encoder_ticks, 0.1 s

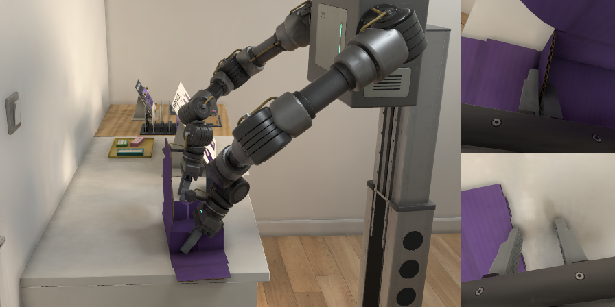R joints 46 41 -81 87 -50 -39 118, 493 -299 14, 26 -1 -97, 0 -100 1, 43. L joints 59 12 -115 83 -32 -57 144, 525 86 18, 58 0 -81, 0 -100 0, 2. Torso joints 904. Base. Camera 679 1500 745, -18 -93 -31, -98 18 1
2573,2511,1123,3037,1476,1607,3395,43,2723,2186,738,2988,1685,1394,3682,2,904,0,0,2048

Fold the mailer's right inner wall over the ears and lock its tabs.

2573,2525,1136,3049,1486,1641,3390,44,2715,2177,716,2963,1715,1411,3671,0,902,0,0,2048
